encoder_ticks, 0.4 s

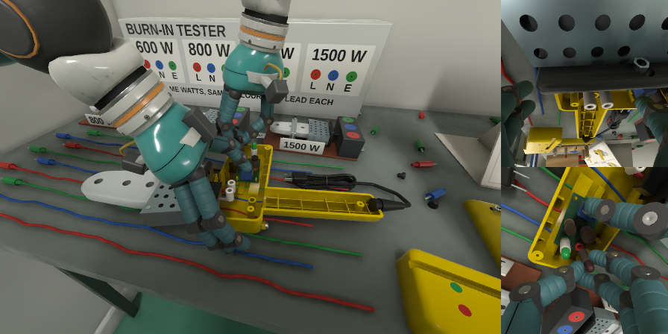R joints 98 17 -92 67 -78 61 120, 479 106 63, 0 20 -98, -60 78 16, 0, tips 0 -7 144, 12 12 148, -12 -2 142. L joints 55 61 -67 127 -119 52 84, 359 76 42, 17 -50 -85, 98 14 12, 110, tips 0 65 145, 12 -62 147, -12 -63 147. Torso joints 481. Base. Head 14 40. Camera 189 20 246, 75 18 -64, 23 -97 0
3163,2242,996,2813,1159,2745,3411,0,0,-7,144,12,12,148,-12,-2,142,2677,2742,1288,3490,698,2639,3006,110,0,65,145,12,-62,147,-12,-63,147,481,0,0,2048,2203,2502

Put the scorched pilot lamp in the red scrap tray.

3168,2253,997,2826,1159,2747,3415,0,0,11,134,12,-11,136,-12,-10,138,2683,2733,1278,3456,754,2641,2982,95,0,56,148,12,-63,147,-12,-63,147,481,0,0,2048,2202,2502
